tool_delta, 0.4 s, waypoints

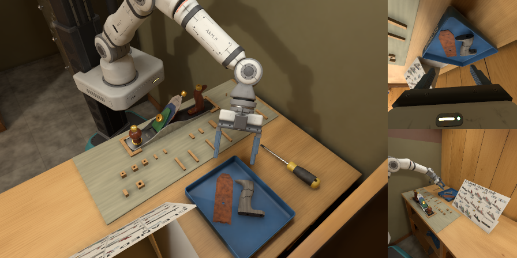R 114 566 397, -14 71 -69, 98 -1 -21, 87. Camera 1510, 1 75 66, 100 -1 0

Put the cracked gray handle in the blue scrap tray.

R497482477500500500523
